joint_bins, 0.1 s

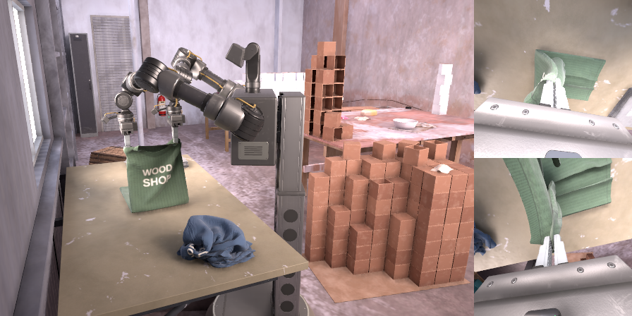R joints 124 7 -100 118 -68 27 0, 395 -35 1092, 0 0 -100, 40 -92 0, 7. L joints 119 -1 -119 74 -70 35 7, 583 52 1074, 0 0 -100, 40 -92 0, 2. Torso joints 737. Base. Camera 43 1568 1467, 5 -96 -27, -100 -5 0

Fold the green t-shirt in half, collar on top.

130 125 126 125 131 129 125 17 128 133 129 133 127 126 131 2 128 128 128 124
